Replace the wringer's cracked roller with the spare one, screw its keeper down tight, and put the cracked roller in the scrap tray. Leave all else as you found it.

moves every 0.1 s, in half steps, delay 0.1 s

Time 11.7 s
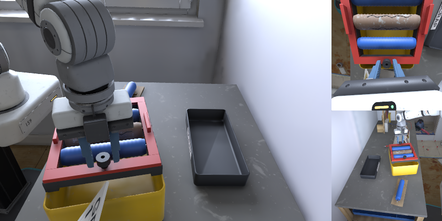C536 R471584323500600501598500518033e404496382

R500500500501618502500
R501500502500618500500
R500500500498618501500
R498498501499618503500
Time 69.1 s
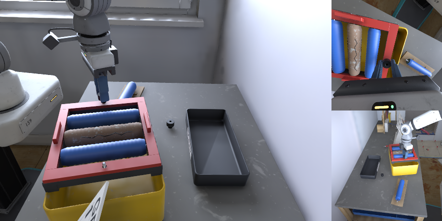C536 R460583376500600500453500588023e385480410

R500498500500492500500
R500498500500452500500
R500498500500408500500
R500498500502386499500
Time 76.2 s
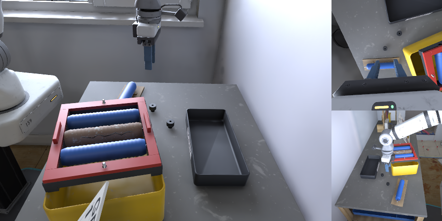C536 R487576415500600500481500402040e399484419

R430478398501556502500
R426494395498552501496
R425500394498552501500
R425502394498552501497
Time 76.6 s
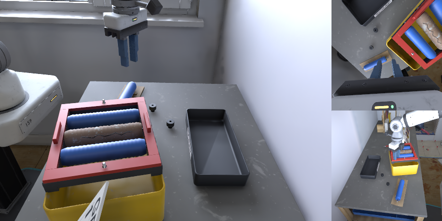C536 R473569395500600500443501418028e387480415

R425502394498552501500
R425502394498550501496
R424502392500550500500
R425504394501550502497
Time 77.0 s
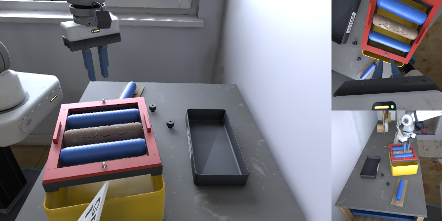C536 R458569373501600500417501444021e378478412

R430510402499548503500
R441518414497540502500
R463526445498524501500
R484530477498510501500
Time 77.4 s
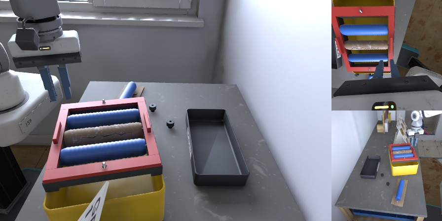C536 R443570352500600501403501475018e375478408

R497524495
R501512497
R499504498500500500500
R500502500
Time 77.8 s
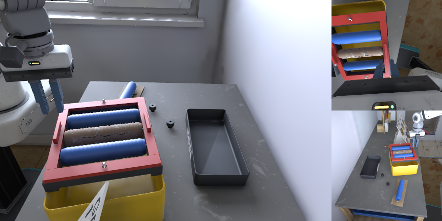C536 R441575349500600500402500480018e377478406

hold
hold
hold
R502516499
R502530499
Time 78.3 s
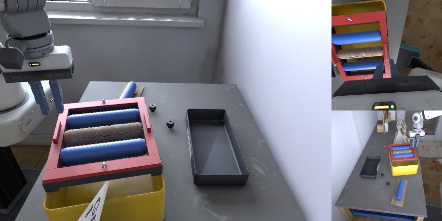C536 R441575349500600500402500480018e377478406

R502538499
R502534499500502500500
R499528498
R500524500
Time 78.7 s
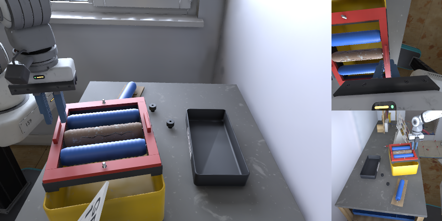C536 R441582349500600500402500480018e379479404

R500514500
hold
hold
hold
R500498500500500500482
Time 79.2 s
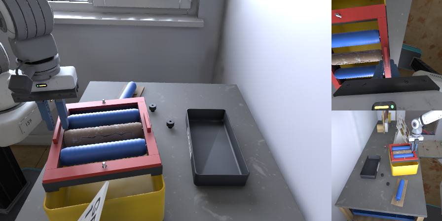C536 R441585349500600500402500481018e380480403

hold
hold
hold
hold
hold
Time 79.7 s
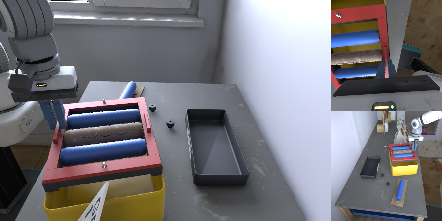C536 R441585349500600500402500481007e380480403

R500492500
R500480500
R501464502
R504450502499498498500
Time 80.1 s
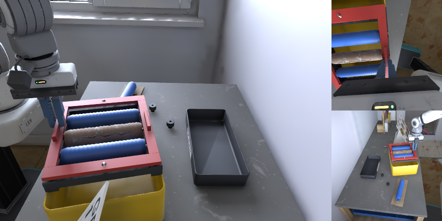C536 R441583349499600500402499481007e380480403

R525452518499488498500
R562470545499472498500
R591488567500460500500
R602496577502456499500
